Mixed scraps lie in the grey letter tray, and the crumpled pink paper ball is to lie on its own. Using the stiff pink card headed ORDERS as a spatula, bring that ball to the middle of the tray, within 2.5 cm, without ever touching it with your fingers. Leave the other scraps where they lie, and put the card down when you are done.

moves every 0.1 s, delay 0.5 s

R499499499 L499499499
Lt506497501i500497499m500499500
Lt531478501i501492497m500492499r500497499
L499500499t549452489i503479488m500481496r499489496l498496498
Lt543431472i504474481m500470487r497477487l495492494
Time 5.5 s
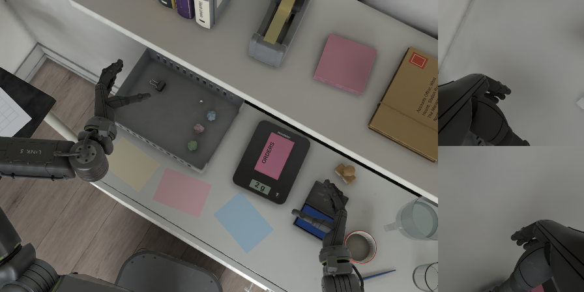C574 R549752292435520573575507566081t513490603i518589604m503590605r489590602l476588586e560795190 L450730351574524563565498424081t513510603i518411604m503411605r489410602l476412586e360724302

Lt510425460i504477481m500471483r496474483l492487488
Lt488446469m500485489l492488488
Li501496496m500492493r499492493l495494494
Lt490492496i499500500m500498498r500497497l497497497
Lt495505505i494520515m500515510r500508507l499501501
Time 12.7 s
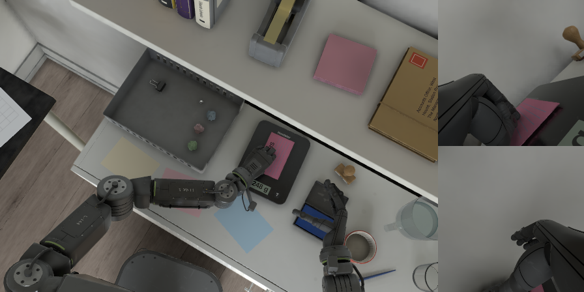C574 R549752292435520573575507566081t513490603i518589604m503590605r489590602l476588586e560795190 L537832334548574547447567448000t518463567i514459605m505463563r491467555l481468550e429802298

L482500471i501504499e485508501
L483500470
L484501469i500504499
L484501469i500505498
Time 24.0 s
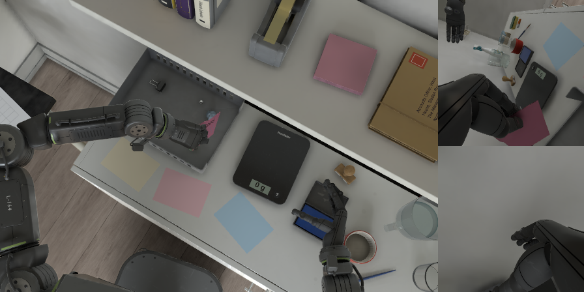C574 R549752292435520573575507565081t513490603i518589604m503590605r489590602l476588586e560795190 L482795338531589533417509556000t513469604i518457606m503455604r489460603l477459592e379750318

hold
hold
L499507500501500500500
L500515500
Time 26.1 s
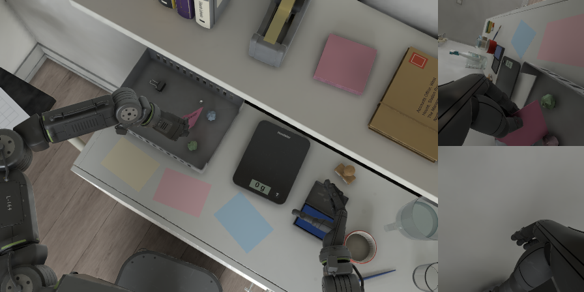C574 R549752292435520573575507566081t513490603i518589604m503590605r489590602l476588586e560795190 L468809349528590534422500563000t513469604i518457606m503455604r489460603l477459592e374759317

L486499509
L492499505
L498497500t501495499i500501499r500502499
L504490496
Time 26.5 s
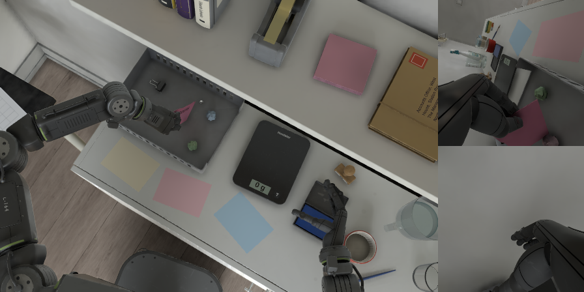C574 R549752292435520573575507566081t513490603i518589604m503590605r489590602l476588586e560795190 L462809353528590534422500563000t513469604i518457606m503455604r489460603l477459592e371760316

L507481493
L508469493e502484500
L507462493e504481501
L504469495e502485500
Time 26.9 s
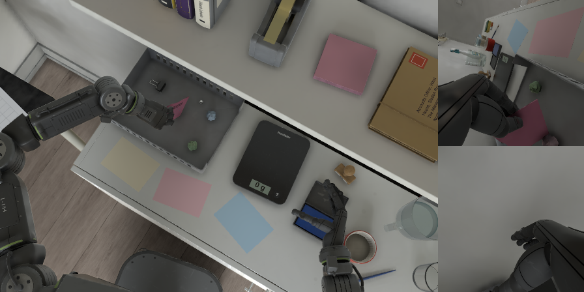C574 R549752292435520573575507566081t513490603i518589604m503590605r489590602l476588586e560795190 L458809356528590534422500563000t513468604i518457606m503455604r489460603l477459592e370760316

Le502491500
hold
hold
hold
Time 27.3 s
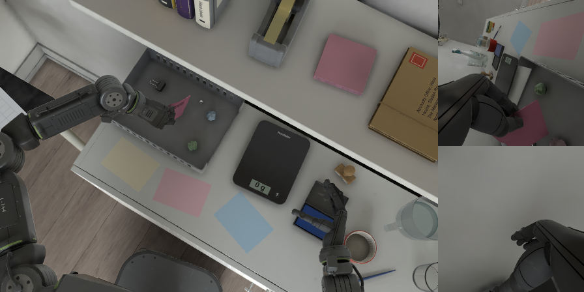C574 R549752292435520573575507565081t513490603i518589604m503590605r489590602l476588586e560795190 L460802355528590535422500563000t513469605i518457606m503455604r489461602l477459592e370756316

hold
L504495495499497498500
L509491492498495495500
L517487486497490492500
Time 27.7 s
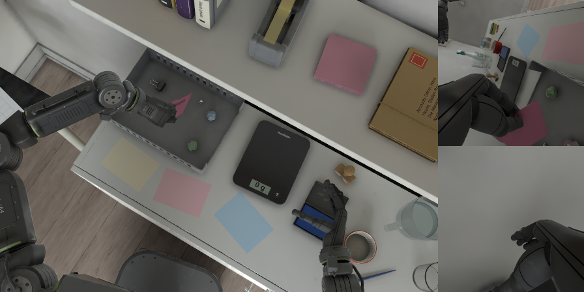C574 R549752292435520573575507566081t513490603i518589604m503590605r489590602l476588586e561795190 L461796354528590535422500563000t513469605i518457606m503455604r489461602l477459592e370754316

L523485481495487489500
L528485477494484487500
L531486475494483486500
L532490474494482486500e504485500
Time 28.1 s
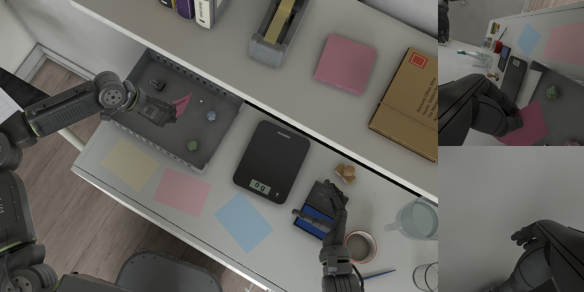C574 R549752292435520573575507566081t513490603i518589604m503590605r489590602l476588586e561795190 L463795353528590534421502561000t513469605i518457606m503455604r489461602l477459592e370753316

L533493474494482485500e508477500
L530496476494484486500e513471500
L525499479495486488500e518471500
L522501479495488490500e514488502
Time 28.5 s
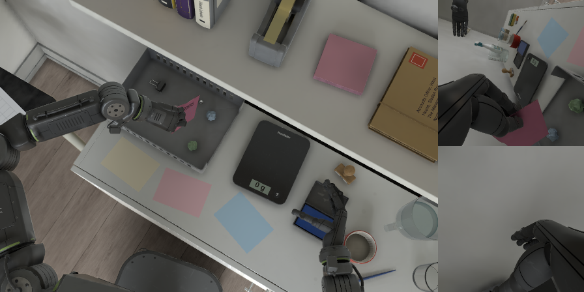C574 R549752292435520573575507566081t513490603i518589604m503590605r489590602l476588586e561795190 L471791347534588534413515547000t513469605i518457606m503455604r489461602l477459592e369752315

L525503476494488489500e511530508
L529504474494485487500e511564511
Re501499501 L532504476494482485500e517582509
L533504478494480484500e525581504
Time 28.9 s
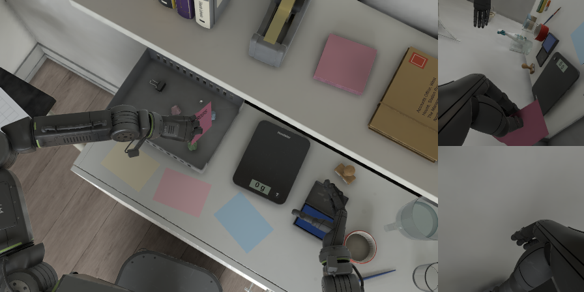C574 R549752292435520573575507566081t513490603i518589604m503590605r489590602l476588586e560795190 L482789340540584537409531528000t513469605i518457606m503455604r489461602l477459592e373743315

L533506477494479483500e533578498
L533508476493480484500
L533511475494480484500
L532512475494481485500t499495498i500501499r501501499
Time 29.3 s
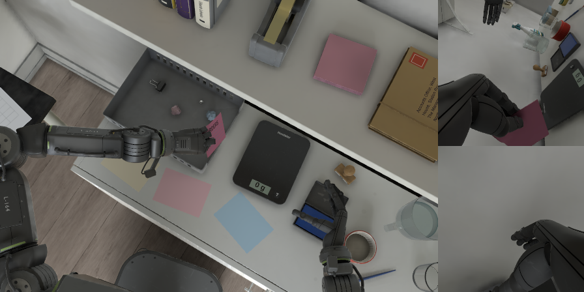C574 R549752292435520573575507565081t513490603i518589604m503590605r489590602l476588586e560795190 L492791331544582537411543511000t513469605i518457606m503455604r489461602l477459592e377757318

L532515475494481485500
L531517476494482486500e547552473
L530519476494482486500e546547469
L529521476495483487500e544541466
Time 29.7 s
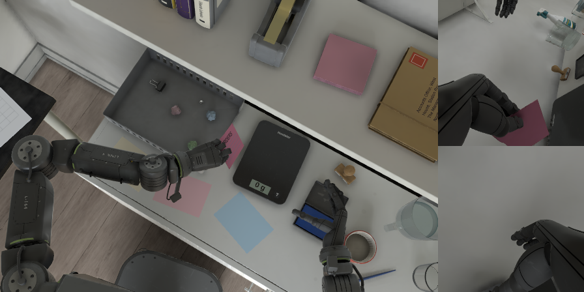C574 R549752292435520573575507565081t513490603i518589604m503590605r489590602l476588586e560795190 L503793324549576542420558488000t513469605i518457606m503455604r489461602l477459592e389780317

L527525475495484488500e540539463
L524530476495485489500e535535462
L516534479497489491500e523529467
L507537484
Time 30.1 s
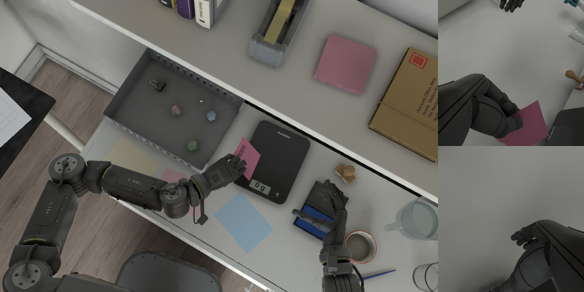C574 R549752292435520573575507565081t513490603i518589604m503590605r489590602l476588586e560795190 L514798316552571547435569468000t513469604i518457606m503455604r490461602l477459592e404798309

L501537490
L498536494t500496499i500499500r500500499
L498532497t500498499i500501500r500500499
L498529498499500500500t500501500i500499500r500499500
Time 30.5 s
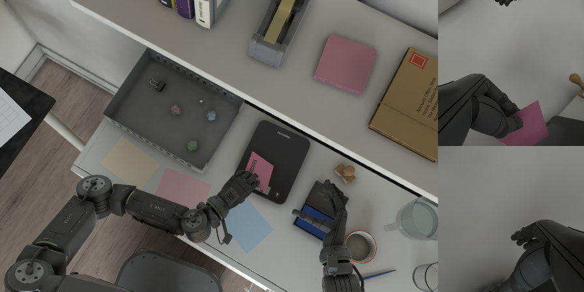C574 R549752291435520573575507565081t513490603i518589604m503590605r489590602l476588586e560795190 L523808308553568552451574454000t513469604i518457606m503455604r490460602l477459592e416810297

L498525499t500501500m500499500l500499500e498505495
L498521499t500501500i500498501m500497500r500498500l500497500
L499517499t500501500i500496501m500496500r500497500
L499514499t500503500i500493501m500495501r500495500l500495500
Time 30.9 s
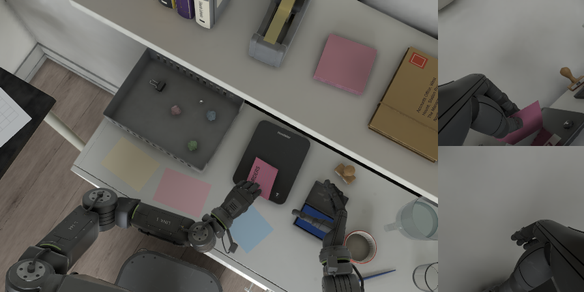C574 R549752292435520573575507566081t513490603i518589604m503590605r489590602l476588586e560795190 L523819306553566553453575453000t513469604i518457606m503455604r490460602l477459592e416816291

L499511499t500509500i500484500m500490501r500488500l499485500
L499508500t500507500m500492501r500490500l500485500
L499506500t500504500i500492499r500491500
L499504500i500499499r500494500
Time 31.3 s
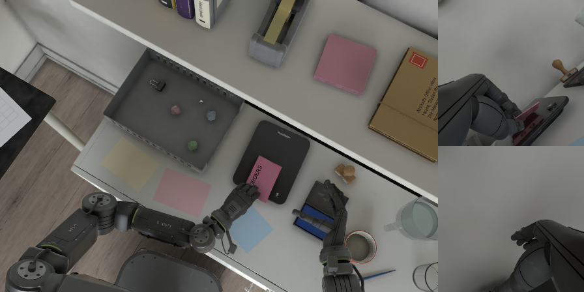C574 R549752292435520573575507565081t513490603i518589604m503590605r489590602l476588586e560795190 L523827306553567552453575453005t513472605i518456606m503453604r490458602l477457592e415817289

L499503499t500499500
Li500501500
hold
hold
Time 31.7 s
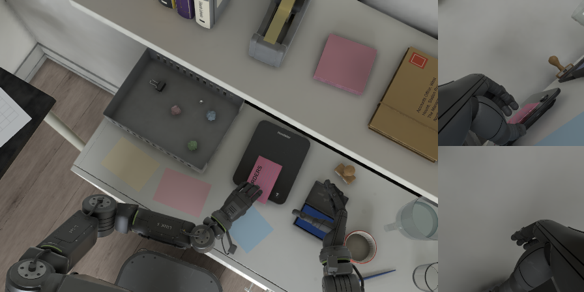C574 R549752292435520573575507566081t513490603i518589604m503590605r489590602l476588586e560795190 L523831306553567552453574453024t512479605i518442606m503444605r490447602l477442592e414818288

L495500495
L492500490
L489499484
L488495480500501500500t500502500i500498500m500498500r500498500l500498500e493503498
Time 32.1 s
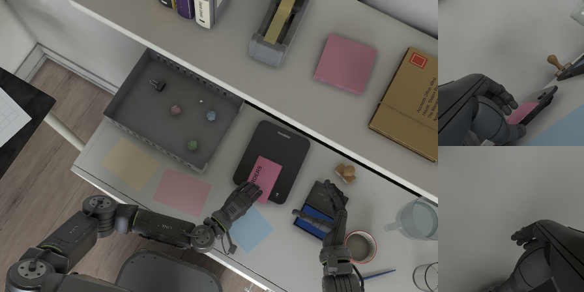C574 R549752292435520573575507566081t513490603i518589604m503590605r489590602l476588586e560795190 L524832306553567552453574453022t513478605i518443605m503444605r489443602l477441592e414819288

L488487480501503500500t500508500i500493500m500492500r500493500l500493500
L489479482500505500500t500513500i500487500m500487500r500488500l501490500
L490470485500507500500t500516500i500484500m500484500r500484500l501487500
L491462487500508500500t500518500i500482500m500483500r500484500l500486498
L492456487500508500500t500518499i500485500m500482500r500483500l500486496e496487518
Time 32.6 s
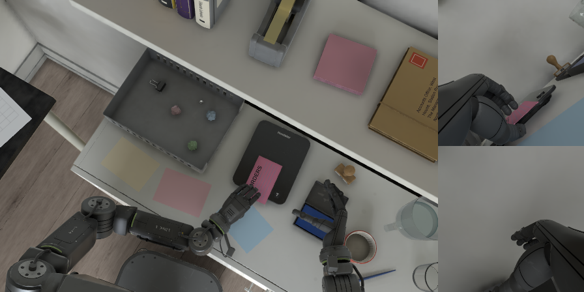C574 R549752292435520573575507566081t513490603i518589604m503590605r489590602l476588586e560795190 L521832302553567552453574453022t513478605i518443606m503444605r489443602l477441592e412820287

L492453488500508500500t500516498i500486499m500484500r500485500l500489496e498484519
L492451488500508499500i500491498l500492496e501483520
L492453489500508499500r500495500l499495497e502483518
L494460491501507500500r500498500
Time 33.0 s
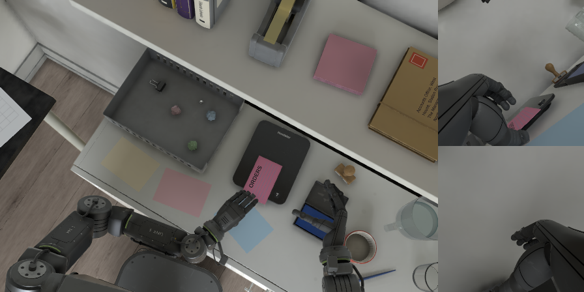C574 R549752292435520573575507566081t513490603i518589604m503590605r489590602l476588586e560795190 L518825296556567549450574455051t512492605i518428606m503429606r489428602l477428592e409819289

L495469493501505500500
L497481496
L498490497
hold
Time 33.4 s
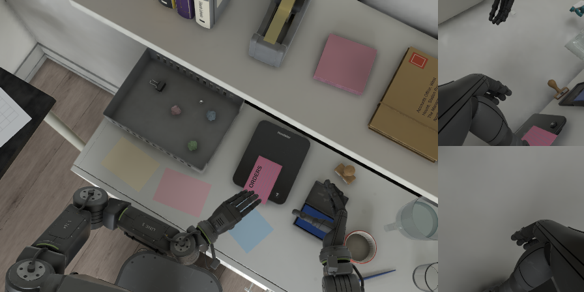C574 R549752292435520573575507566081t513490603i518589604m503590605r489590602l476588586e560795190 L516812293559567544447574459081t512510603i518413605m503411606r489412602l477415587e409815294

hold
hold
hold
hold
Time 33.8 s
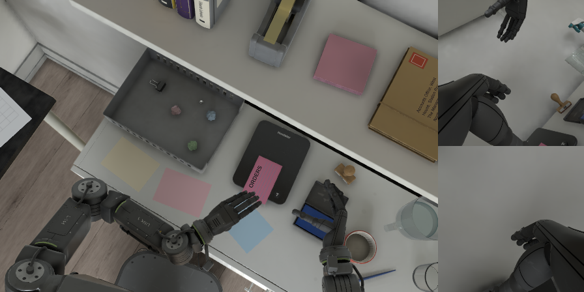C574 R549752292435520573575507566081t513490603i518589604m503590605r489590602l476588586e560795190 L515800290562567541444575464081t512511603i518411604m503410606r489410602l477415587e410811298

hold
hold
hold
hold
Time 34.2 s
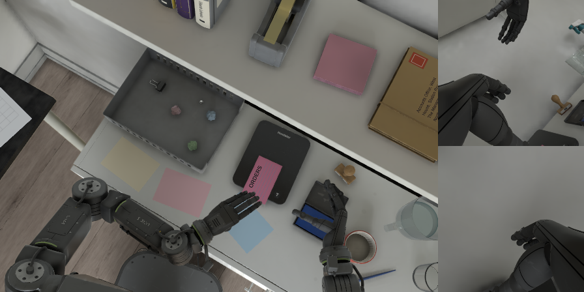C574 R549752292435520573575507566081t513490603i518589604m503590605r489590602l476588586e560795190 L515800290563566541444575464081t512511603i518411604m503410606r489410602l477415587e410811298

hold
hold
hold
hold
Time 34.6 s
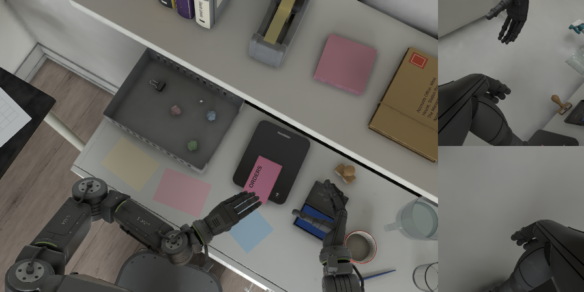C574 R549752292435520573575507566081t513490603i518589604m503590605r489590602l476588586e560795190 L515800290563566541444575464081t512511603i518411604m503410606r489410602l477415587e410811298

hold
hold
hold
hold
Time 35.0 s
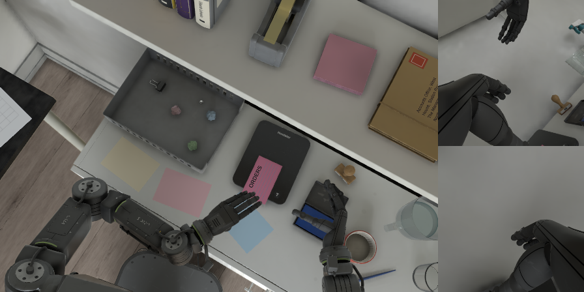C574 R549752292435520573575507566081t513490603i518589604m503590605r489590602l476588586e560795190 L515800290563566541444575464081t512511603i518411604m503410606r489410602l477415587e410811298

done
